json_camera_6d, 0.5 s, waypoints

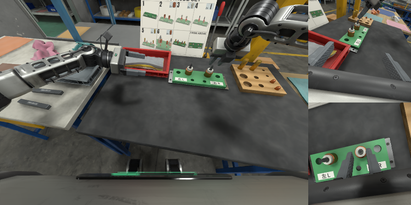R 282 -185 471, 9 13 99, 98 14 -10, 29. L -51 -166 444, 98 6 21, 7 82 -57, 110. Base. Head 0 55. Camera 1206, 0 -58 -82
{"right": {"position": [0.282, -0.185, 0.471], "rotation": [0.155, -0.981, 0.115, 0.984, 0.143, -0.104], "gripper": 0.029}, "left": {"position": [-0.051, -0.166, 0.444], "rotation": [0.209, -0.572, -0.793, 0.072, 0.818, -0.571], "gripper": 0.110}, "base": [0.000, 0.000, 0.000], "head": [0.001, 0.958]}

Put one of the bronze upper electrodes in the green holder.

{"right": {"position": [0.366, -0.206, 0.486], "rotation": [0.155, -0.981, 0.117, 0.984, 0.144, -0.103], "gripper": 0.032}, "left": {"position": [-0.050, -0.166, 0.444], "rotation": [0.209, -0.573, -0.793, 0.072, 0.817, -0.572], "gripper": 0.110}, "base": [0.000, 0.000, 0.000], "head": [0.001, 0.958]}
